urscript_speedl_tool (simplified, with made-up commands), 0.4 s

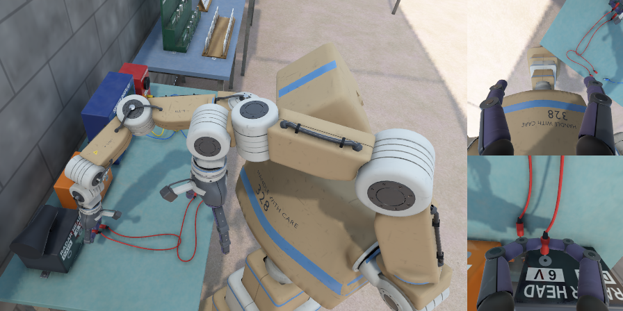R -365 993 594, -11 99 0, -7 0 -100, 6, tips 0 -12 128, 0 11 129. L -6 585 394, 0 100 0, -53 0 85, 126, tips 0 75 146, 0 -74 147. Base. Camera 1037, 6 71 70, 100 -8 0

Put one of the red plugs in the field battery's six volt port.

right: speedl(in_tool([0.000, -0.041, -0.061, 0.00, 0.00, 0.02]), a=5)
right: rq_move(255)
right: set_thumb([0.000, 0.000, 0.000])
right: set_index([0.000, 0.000, 0.000])
left: speedl(in_tool([0.001, 0.000, 0.000, 0.00, 0.00, 0.00]), a=5)
left: rq_move(0)
left: set_thumb([0.000, 0.000, 0.000])
left: set_index([0.000, 0.000, 0.000])
set_base([0.000, 0.000, 0.000])
